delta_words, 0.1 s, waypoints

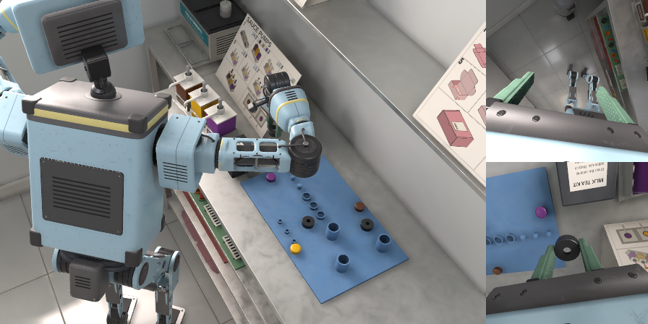R 125 1402 1350, 1 100 -1, -54 1 84, 41. L -561 1170 1468, 0 100 0, 97 0 -22, 110. Base. Camera 1578, 1 76 65, 100 -1 0

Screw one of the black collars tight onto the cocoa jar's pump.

R left 70 up 20 away 70 ccw 14 close 10 L left 1 up 1 away 1 tipaway 0 B500500500
